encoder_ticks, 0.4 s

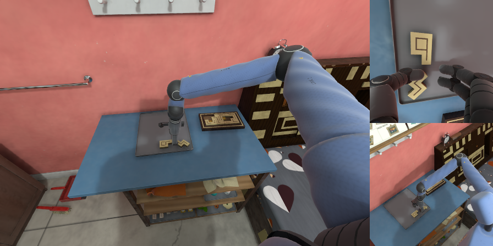R joints 93 32 -108 110 -67 -16 172, 747 -89 47, 23 5 -97, 97 -10 22, 29, tips 0 -27 158, 15 25 161, -15 25 160. Torso joints 687. Base. Camera 138 -23 728, 72 -16 -68, -22 -98 0
3105,2411,815,3300,1283,1867,4000,29,0,-27,158,15,25,161,-15,25,160,687,0,0,2048

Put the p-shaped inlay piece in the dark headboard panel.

3095,2345,828,3190,1220,2028,3971,29,0,-27,158,15,25,161,-15,25,160,687,0,0,2048
